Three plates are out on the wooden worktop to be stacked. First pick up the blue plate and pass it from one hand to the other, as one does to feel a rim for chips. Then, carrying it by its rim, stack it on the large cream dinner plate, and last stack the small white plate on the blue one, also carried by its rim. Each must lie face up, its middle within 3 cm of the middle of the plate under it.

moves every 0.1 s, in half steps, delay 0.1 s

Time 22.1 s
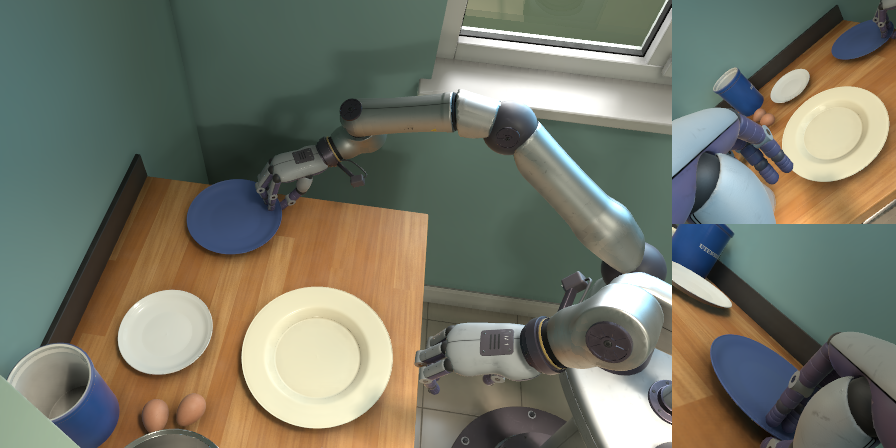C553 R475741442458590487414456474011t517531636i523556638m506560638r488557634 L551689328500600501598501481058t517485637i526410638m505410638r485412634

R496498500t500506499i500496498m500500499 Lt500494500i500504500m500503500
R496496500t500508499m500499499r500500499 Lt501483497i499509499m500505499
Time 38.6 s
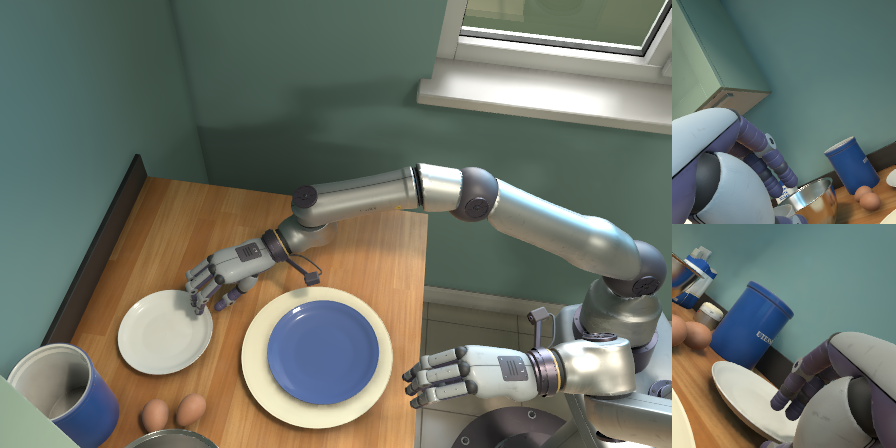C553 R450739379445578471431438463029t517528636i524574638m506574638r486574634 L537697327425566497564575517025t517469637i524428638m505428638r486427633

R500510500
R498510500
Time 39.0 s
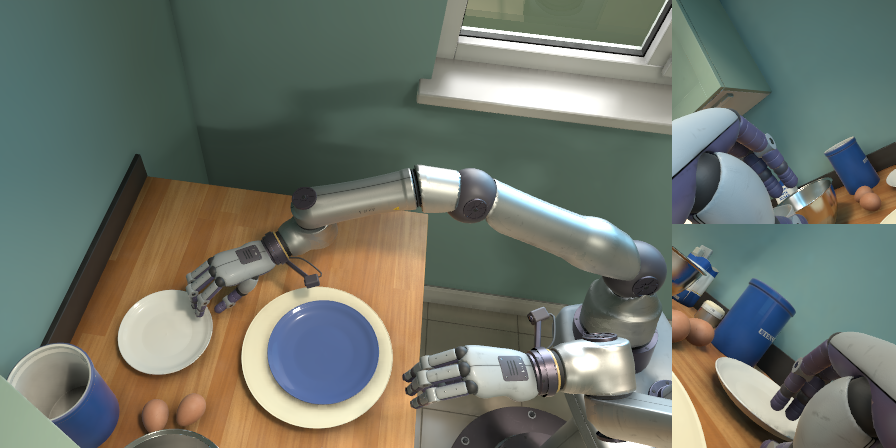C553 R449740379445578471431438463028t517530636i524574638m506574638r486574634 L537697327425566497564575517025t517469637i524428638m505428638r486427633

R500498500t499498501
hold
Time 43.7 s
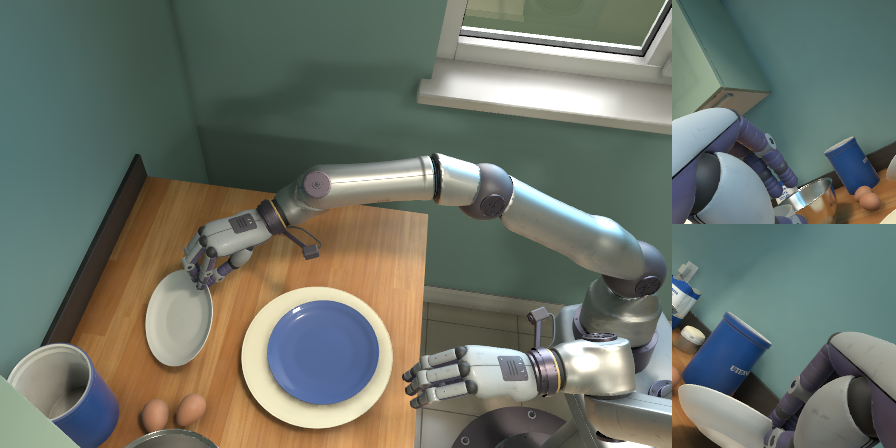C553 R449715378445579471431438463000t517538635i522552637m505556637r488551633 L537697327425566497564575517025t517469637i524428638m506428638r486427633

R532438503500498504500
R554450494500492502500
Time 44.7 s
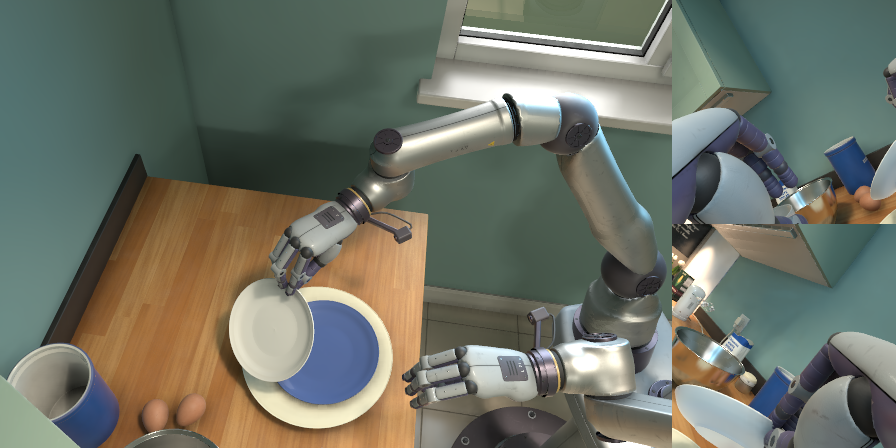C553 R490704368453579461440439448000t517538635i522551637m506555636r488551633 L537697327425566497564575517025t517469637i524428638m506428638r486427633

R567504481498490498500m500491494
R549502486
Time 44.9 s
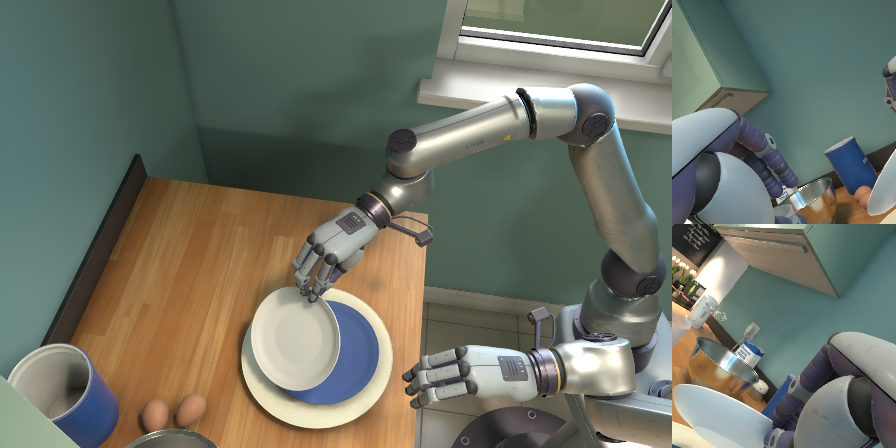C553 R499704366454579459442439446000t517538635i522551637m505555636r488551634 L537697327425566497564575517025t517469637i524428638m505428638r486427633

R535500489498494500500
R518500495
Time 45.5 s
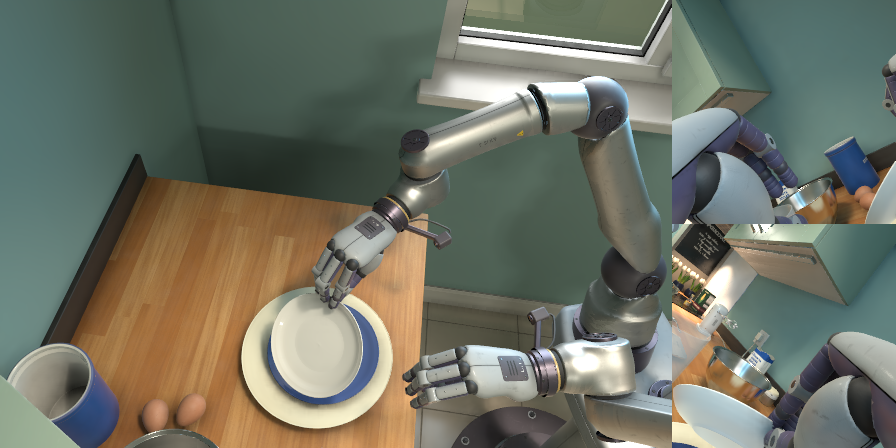C553 R505704364456579457444439444000t517538635i522551637m505555636r488551634 L537697327425566497564575517025t517469637i524428638m506428638r486427633

R506524506m500490493r500501500
R509530507
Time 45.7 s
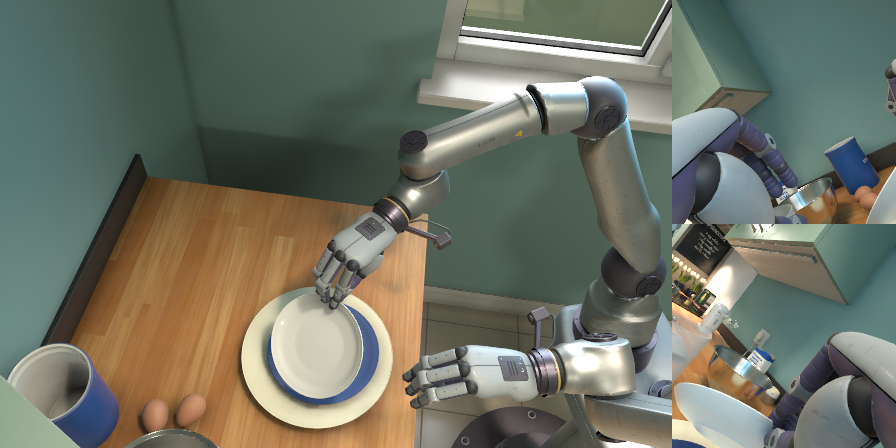C553 R505706365456579457444439444000t517538635i522551637m505555636r488551634 L537697327425566497564575517025t517469637i524428638m506428638r486427633

R509530509
R511534513
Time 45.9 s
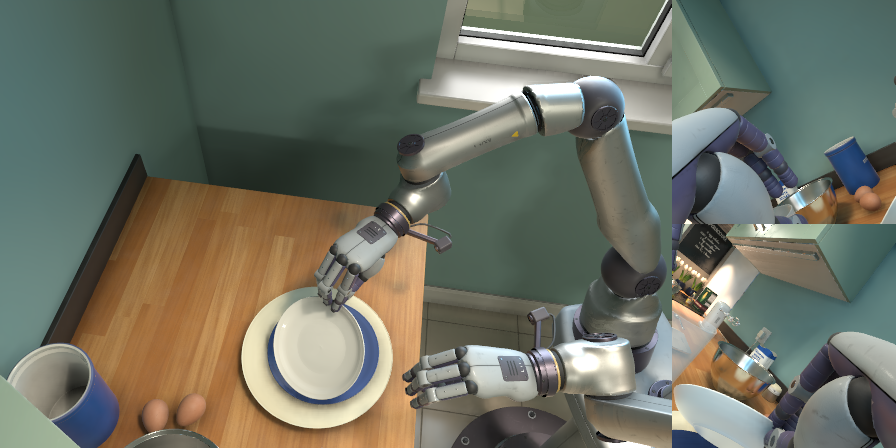C553 R506710365456579457444439444000t517538635i522551637m505555636r488551633 L537697327425566497564575517025t517469637i524428638m506428638r486427633

R515534515
R517536517
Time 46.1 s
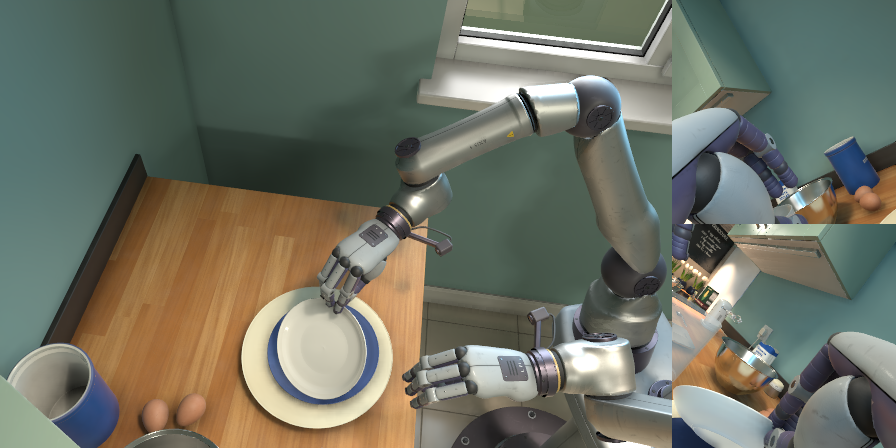C553 R508714367456579457444439444000t517538635i522551637m506555636r488551633 L537697327425566497564575517025t517469637i524428638m505428638r486427633

R520538519
R517540517
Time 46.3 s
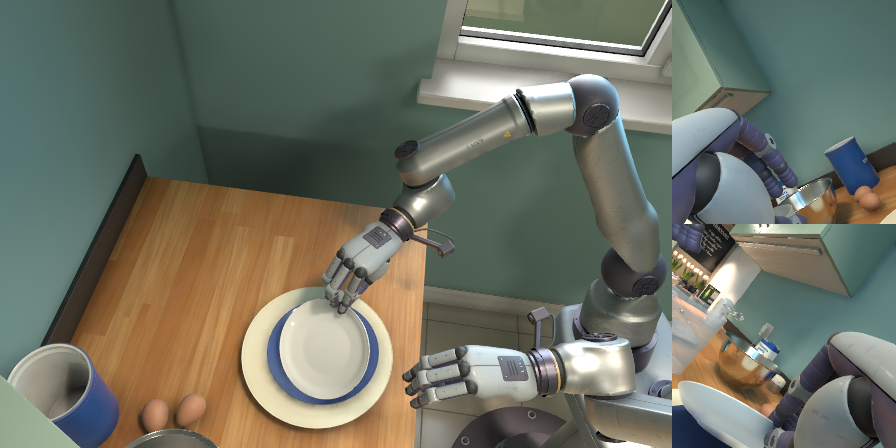C553 R510718369456579457444438444000t517538635i522551637m505555635r488551633 L537697327425566497564575517025t517469637i524428638m506428638r486427633

R515542515
R513544513
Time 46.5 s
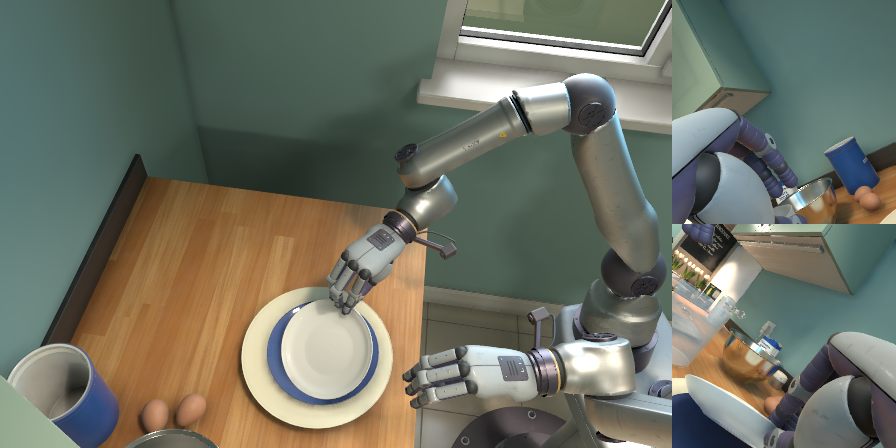C553 R512722371456579457444438445000t517538635i522551637m505554635r488551633 L537697327425566497564575517025t517469637i524428638m505428638r486427633

R511542509
R509540507
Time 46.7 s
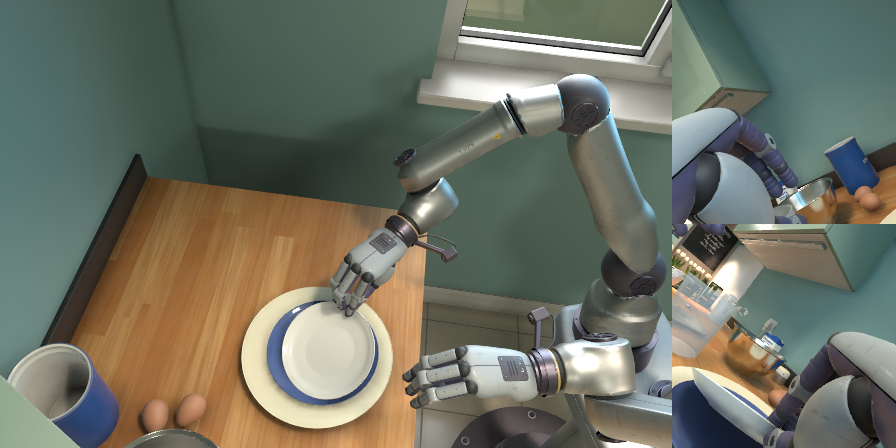C553 R513727372456579457444438445000t517538636i522551637m505553634r488550633 L537697327425566497564575517025t517469637i524428638m506428638r486427633

R506538506i499487494r500503501
R504532504
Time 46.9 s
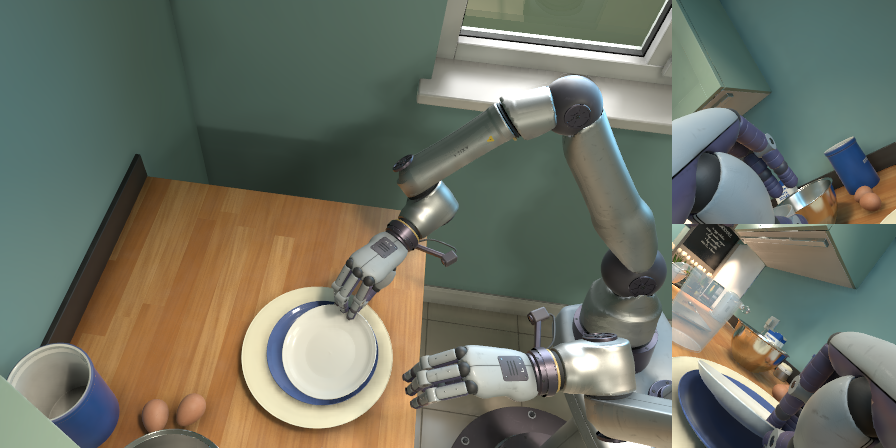C553 R514731373456579457444438444000t517538636i522550637m506553634r488550633 L537697327425566497564575517025t517469637i524428638m505428638r486427633

R504526504
R502516502
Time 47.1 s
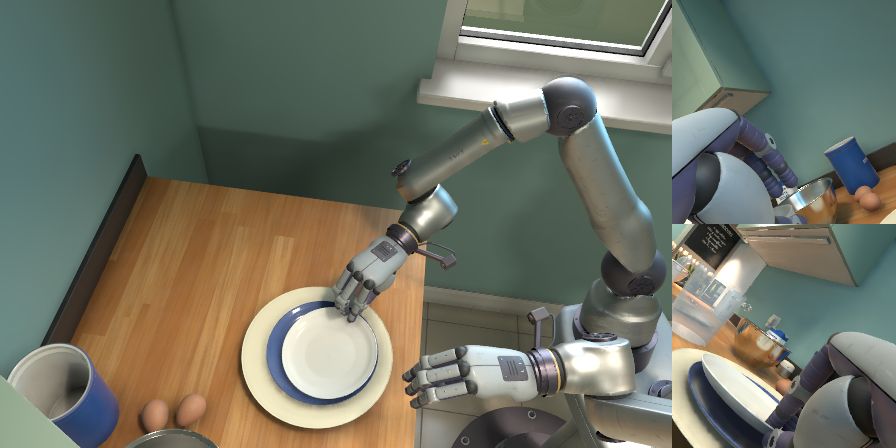C553 R514734373456579457444438444000t517537636i522550636m505552634r488552633 L537697327425566497564575517025t517469637i524428638m506428638r486427633

hold
hold
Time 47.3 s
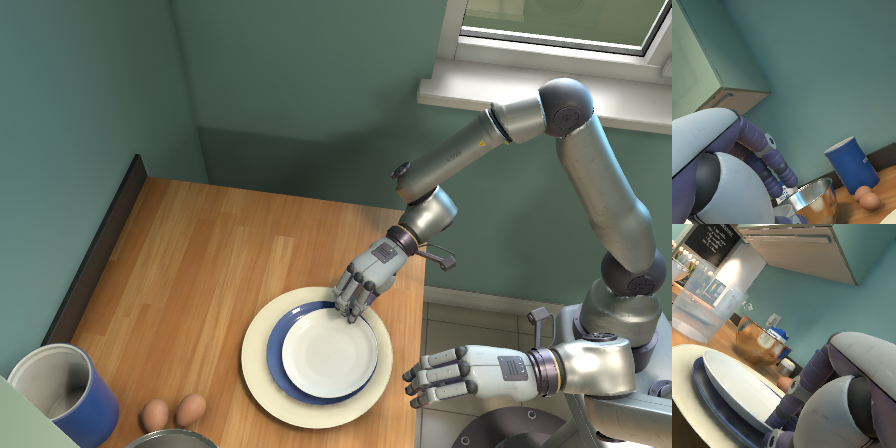C553 R514735373456579457444438445000t517537636i522550636m506552634r488553633 L537697327425566497564575517025t517469637i524428638m506428638r486427633

hold
R500500500t501513496i500494497m500497498
R500498500t501500500i500499500m500500501r500499500
R500496500t500499500i500501500m500501500r500501500
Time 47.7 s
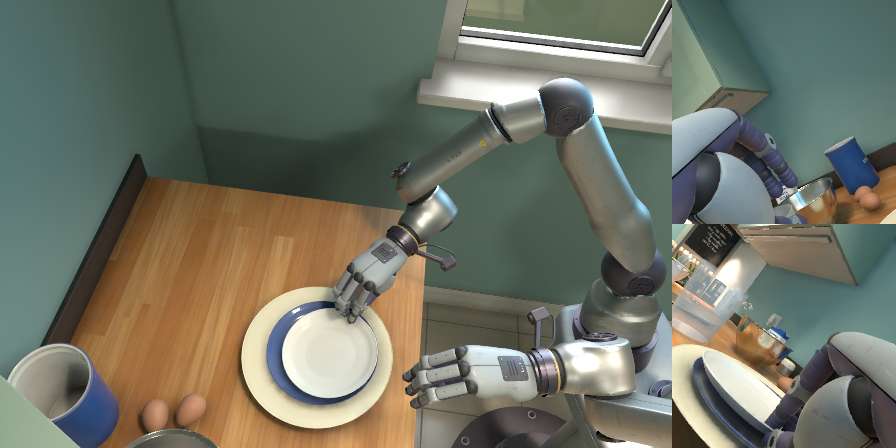C553 R514735373456579457444438444000t517537636i522550636m505552634r488553634 L537697327425566497564575517025t517469637i524428638m505428638r486427633

R500494500t500499500i500502501m500502500r500502500
R502494500t500499499m500502499r500504500
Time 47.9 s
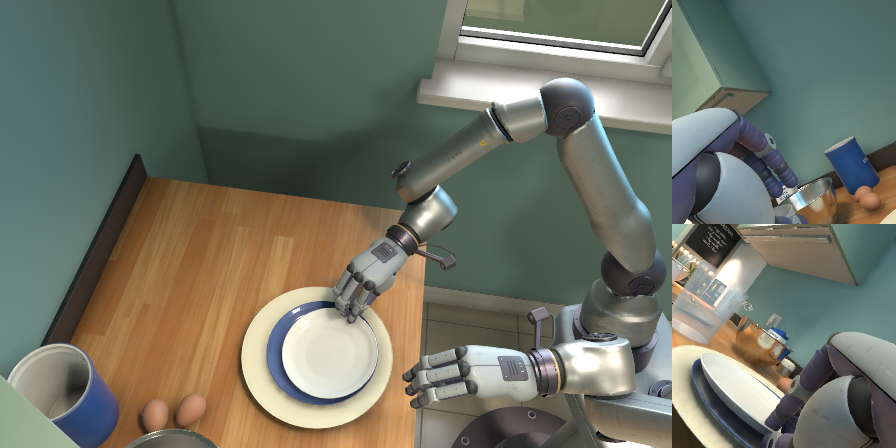C553 R514735373456579457444438444001t517535636i522551637m506553634r488553633 L537697327425566497564575517025t517469637i524428638m506428638r486427633

R502494502t500498500i500503501m500503500r500504500
R502494504t500492500i501512501m500511502r499511500
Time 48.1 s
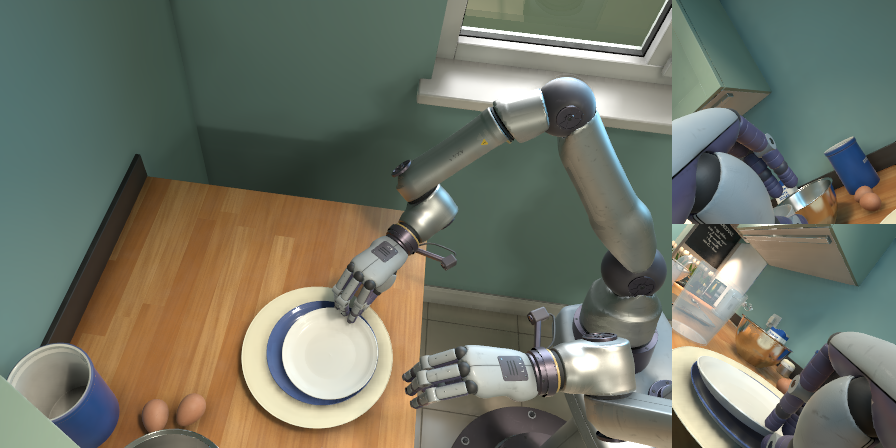C553 R515734373456579457444439444003t517534636i522552637m505555634r488555633 L537697327425566497564575517025t517469637i524428638m505428638r486427633

R504492506t500490500i502517501m500514503r499513500
R507490507t500491500m500513503r499510500
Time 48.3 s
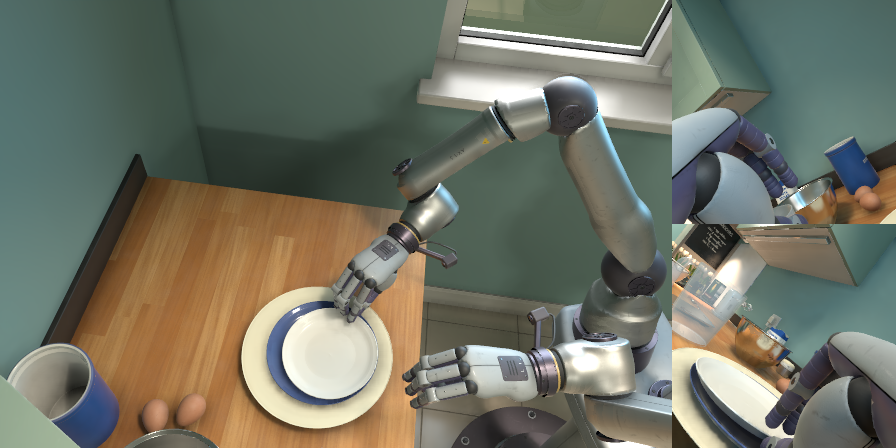C553 R515734374456579457444438444012t517531636i523559639m505561635r487561633 L537697327425566497564575517025t517469637i524428638m505428638r486427633

R511490509t499493501i501510500r499509500
R513488511t499495501m500504501
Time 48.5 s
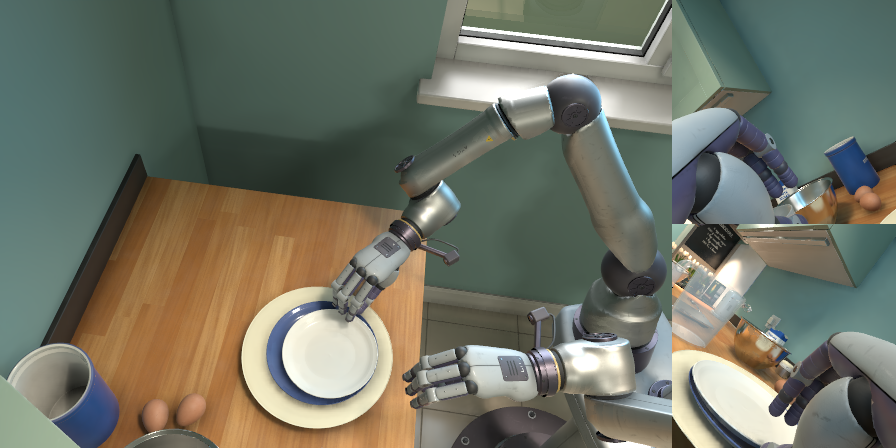C553 R516732375456579457444438444027t517525636i524569638m505569637r487568633 L537697327425566497564575517025t517469637i524428638m505428638r486427633

R515482513t500502501
R517476517t500506500i500500499
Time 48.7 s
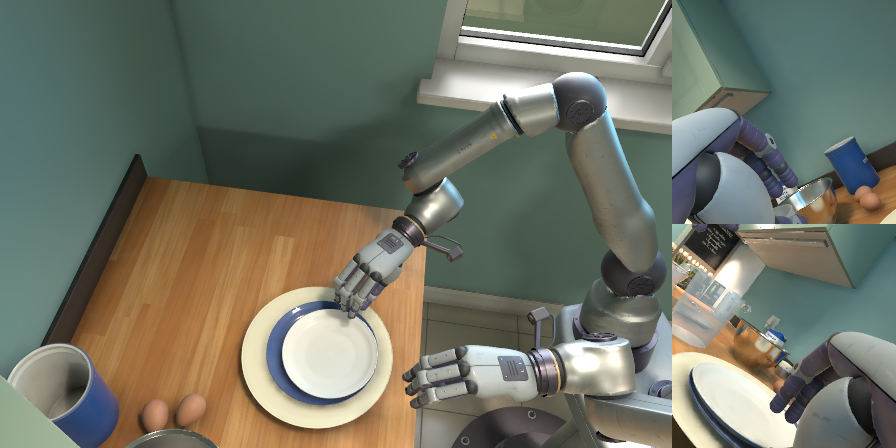C553 R517731376456579457444438445032t516522637i524572639m505571637r486572634 L537697327425566497564575517025t517469637i524428638m506428638r486427633

R517472517t500508500
R518466519
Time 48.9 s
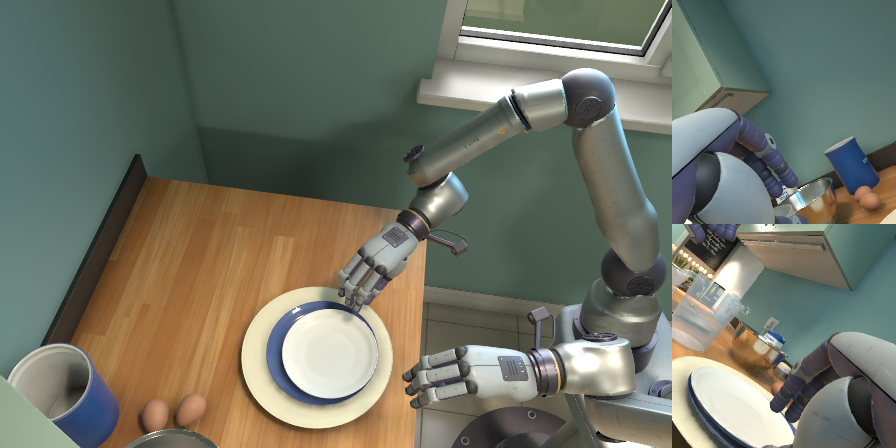C553 R519728378456579457444438445029t516526637i524571638m505572638r486572634 L537697327425566497564575517025t517469637i524428638m505428638r486427633

R517464517
R515466515
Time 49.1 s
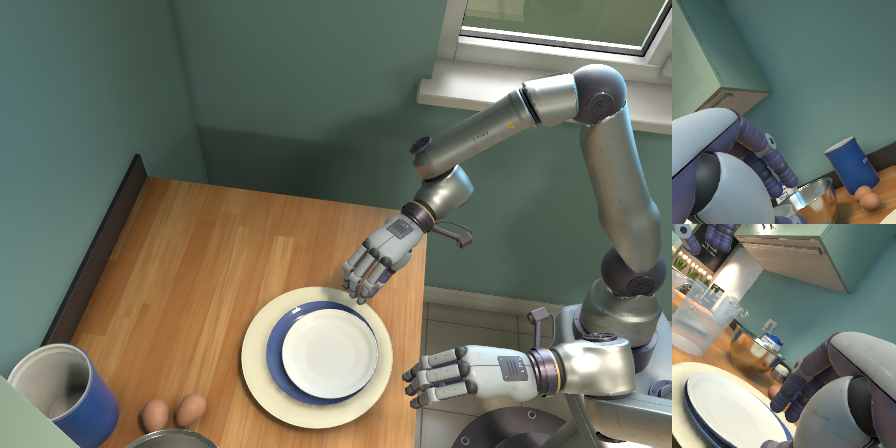C553 R521724380456579457444438445025t516530637i524571638m505572638r486572634 L537697327425566497564575517025t517469637i524428638m506428638r486427633

R511472509t500501500
R506484506
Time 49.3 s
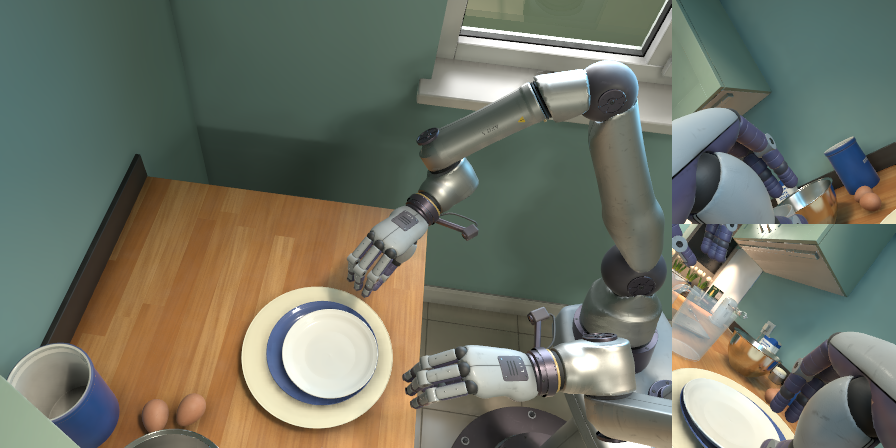C553 R523721381456579457444438445024t516531637i524571638m505572638r486572634 L537697327425566497564575517025t517469637i524428638m506428638r486427633

R502494502
hold
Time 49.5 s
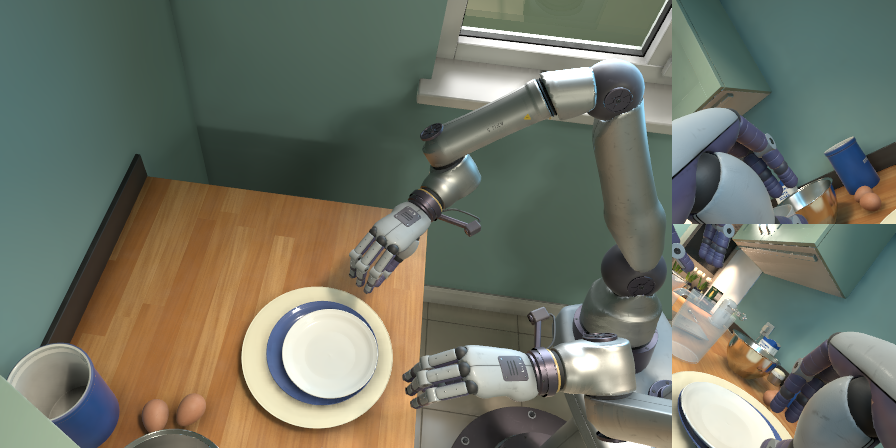C553 R523719382456579457444438445024t516531637i524571638m505572638r486572634 L537697327425566497564575517025t517469637i524428638m505428638r486427633

hold
R509470507500502506500t500494499i501506500m500506500r499506500 Lt500506500i501494500m500494500r499494500
R519442517503504512500t500489500i501512501m500512501r499511500 Lt500512500i501488500m500488500r499489500
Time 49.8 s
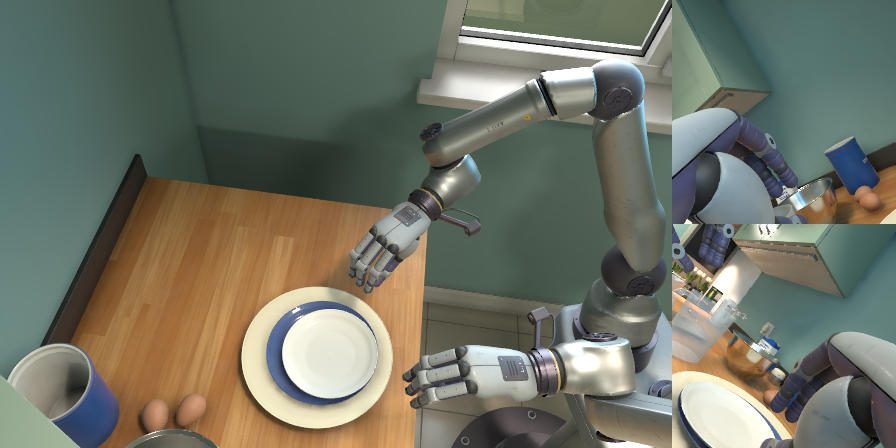C553 R523719382456579457444438445024t516531637i524571638m506572638r486572634 L537697327425566497564575517025t517469637i524428638m506428638r486427633

R526430518503506516500t500484500i502516500m500514500r499515500 Lt500517500i502484500m500485500r499488501
R521438516501506514500t500482500i502517500m500516500r498517500 Lt500518500i502483500m500484500r499486501
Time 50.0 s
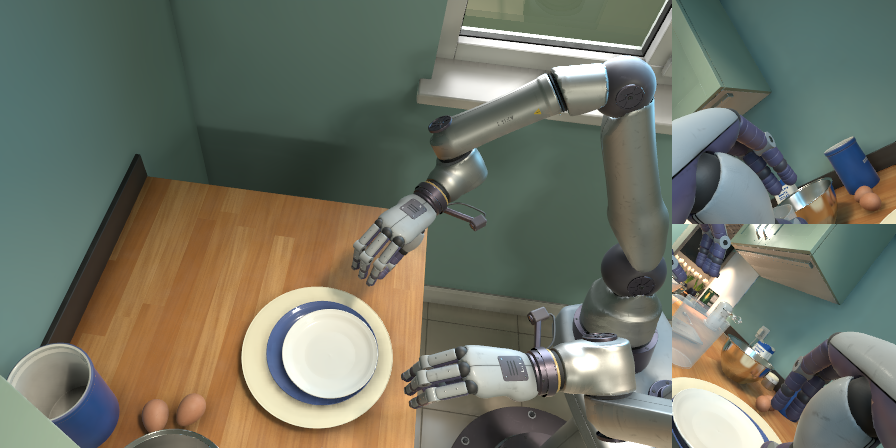C553 R525713384452577458446436445034t516526637i525577638m506577638r486578634 L537697327425566497564575517035t517474637i525423638m505422638r486422634

R517450513501504512500t500482500i502518500m500517500r499516500 Lt500518500i502482500m500482500r499484501
R511462511501502510500t500482500i502518500m500519500r498517500 Lt500518500i502483500m500481500r498482500
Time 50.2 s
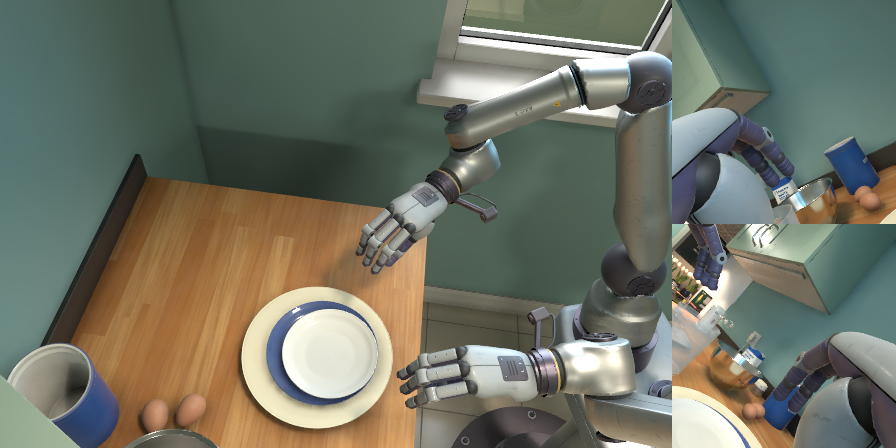C553 R527706386447575460448434446054t516516637i526587638m506587638r485588634 L537697327425566497564575517057t517485637i526412638m505412638r485414634

R506480506t500482500i501516500m500519500r498517500 Lt500515501i502482500m500481500r498482499
Rt501486500i501513500m500518500r499516500 Lt501513500i501488500m500484500r499484499
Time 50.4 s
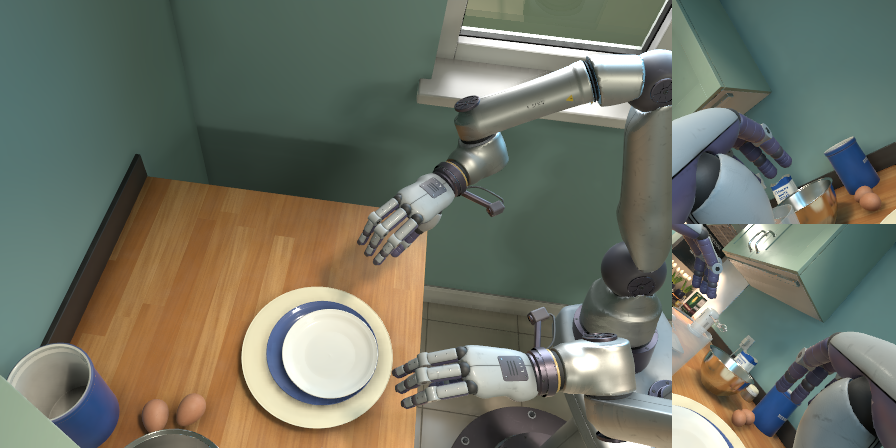C553 R528701387443573461450432446077t516505637i527599638m506598638r484598634 L537697327425566497564575517079t516496637i527400638m505400638r484403635

Rt500489498r499511500 Lt500510498
Rr499507500 Li500495499r499493500
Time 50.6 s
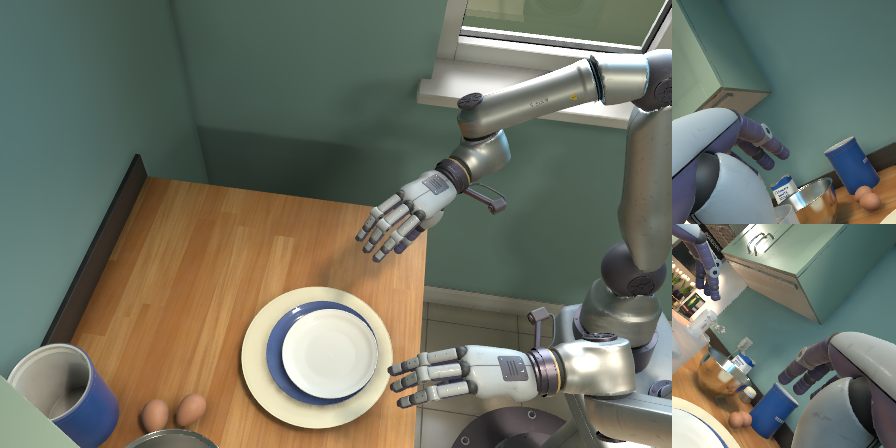C553 R529701387443572461451432446099t516493637i528608638m506610638r483609634 L537697327425566497564575517100t517506637i528390638m506389638r483392634

Rt500497499i500504499 Lr500496500
hold
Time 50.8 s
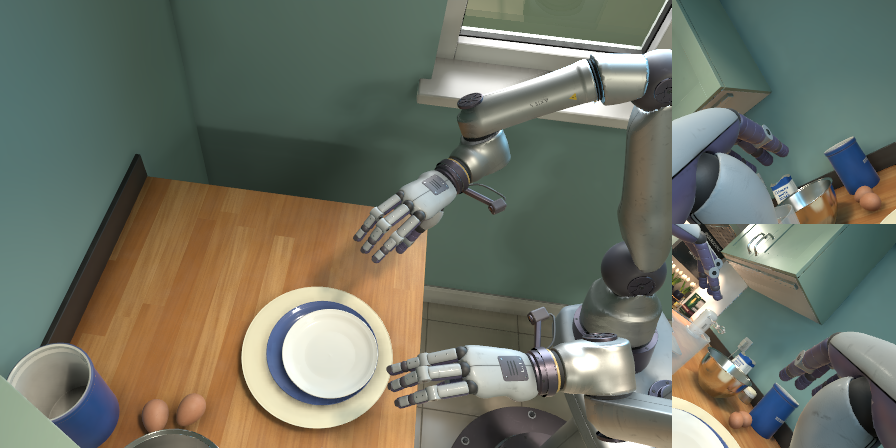C553 R529701387443572461451432446105t517489636i528612638m505616638r482615634 L537697327425566497564575517106t517510636i528388638m506385638r483387634

Lt500501500
hold
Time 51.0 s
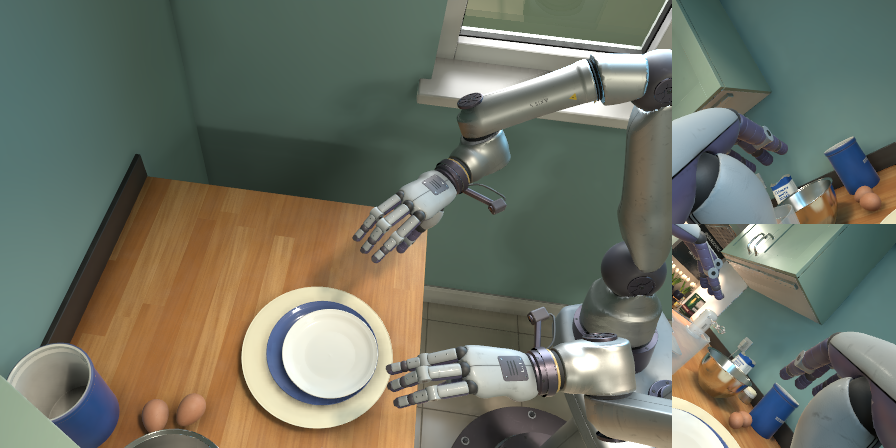C553 R529701387443572461451432446105t516488636i528614638m505616638r482616634 L537697327425566497564575517106t517512635i528385637m505385638r482385634

hold
hold
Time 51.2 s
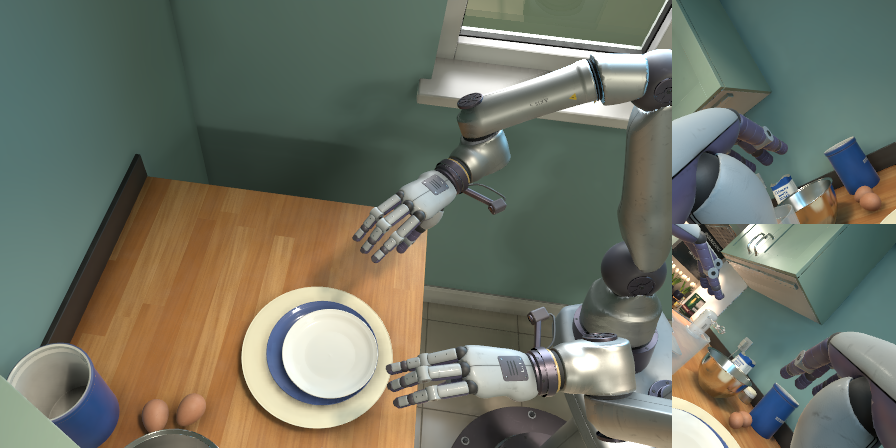C553 R529701387443572461451432446105t517488636i528615637m505616638r482616634 L537697327425566497564575517106t516513635i528385637m506385638r482384634

hold
hold
